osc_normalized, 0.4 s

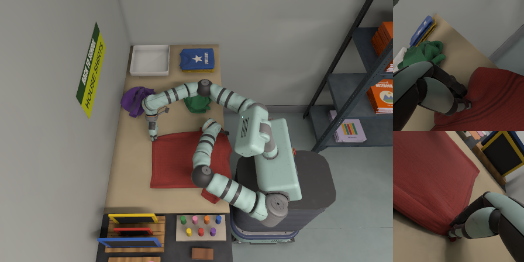R 656 -212 814, 0 1 -100, 6 100 1, 0, tips 11 35 106, 15 44 105, 3 44 107. L 356 -257 814, 0 0 -100, -4 100 0, 2, tips 12 -29 105, 19 -42 106, 4 -43 105. Base. Camera 424 539 2129, 1 -52 -86, -100 0 -1

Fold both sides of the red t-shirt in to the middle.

[0.001, 0.005, 0.032, 0.000, 0.000, 0.000, 1.00, 0.000, 0.000, 0.000, 0.000, 0.000, 0.000, 0.000, 0.000, 0.000, 0.001, 0.019, 0.051, 0.000, 0.000, 0.000, 1.00, 0.000, 0.000, 0.000, 0.000, 0.000, 0.000, 0.000, 0.000, 0.000, 0.000, 0.000, 0.000]
